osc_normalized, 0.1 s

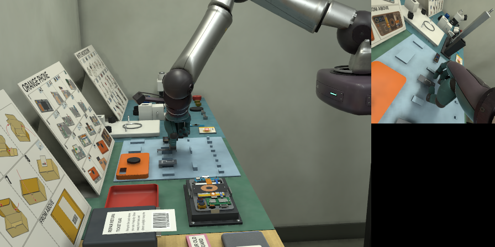R 569 -49 18, 0 0 -100, 2 -100 0, 12, tips 17 28 107, 18 66 108, 6 43 74, -10 40 66, -21 39 60. Base. Camera 589 1148 406, -5 -97 -25, -100 6 -2

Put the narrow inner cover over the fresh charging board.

[-0.001, -0.001, -0.010, 0.000, 0.000, 0.000, 0.75, 0.000, 0.000, 0.000, 0.000, 0.000, 0.000, 0.000, 0.000, 0.000, 0.000, 0.000, 0.000, 0.000, 0.000, 0.000, 0.000, 0.000, 0.000]
